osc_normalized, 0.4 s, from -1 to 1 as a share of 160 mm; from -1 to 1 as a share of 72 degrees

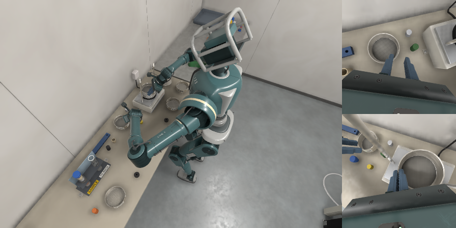R 448 -6 134, 47 35 -81, 58 -82 -1, 3. L 479 207 87, 49 -29 -82, -51 -86 -1, 30. Base. Camera -27 731 1085, 22 -55 -81, -90 -43 4

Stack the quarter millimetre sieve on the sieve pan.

[0.002, 0.001, -0.003, 0.000, 0.000, 0.000, 0.59, 0.000, 0.000, 0.000, 0.000, 0.000, 0.000, 0.46, 0.000, 0.000, 0.000]
